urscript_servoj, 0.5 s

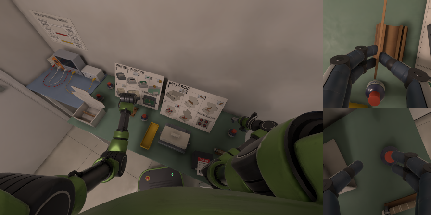R joints 65 0 104 49 -94 77, 362 -565 147, 29 -21 -93, -77 -64 -9, 44, tips 0 -31 145, 12 30 146, -12 30 146. L joints -12 13 86 -7 -59 157, 618 171 120, 9 35 -93, 88 -46 -9, 0, tips 0 9 144, 12 -5 146, -12 -6 146. Torso joints 789. Base. Camera 100 -11 929, 51 -7 -86, -13 -99 0
servoj([1.1302, -0.0050, 1.8136, 0.8553, -1.6465, 1.3456]) # right
rq_move(166) # right
set_thumb([0.000, -0.031, 0.145]) # right
set_index([0.012, 0.030, 0.146]) # right
set_middle([-0.012, 0.030, 0.146]) # right
servoj([-0.2030, 0.2218, 1.4935, -0.1137, -1.0326, 2.7452]) # left
rq_move(255) # left
set_thumb([0.000, 0.009, 0.144]) # left
set_index([0.012, -0.005, 0.146]) # left
set_middle([-0.012, -0.006, 0.146]) # left
set_torso([0.789])
set_base([0.000, 0.000, 0.0000])

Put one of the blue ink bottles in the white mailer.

servoj([1.1483, 0.0640, 1.6726, 0.7905, -1.6577, 1.3895]) # right
set_thumb([0.000, -0.005, 0.138]) # left
set_index([0.012, 0.007, 0.140]) # left
set_middle([-0.012, 0.006, 0.141]) # left
set_base([0.000, 0.000, -0.0002])
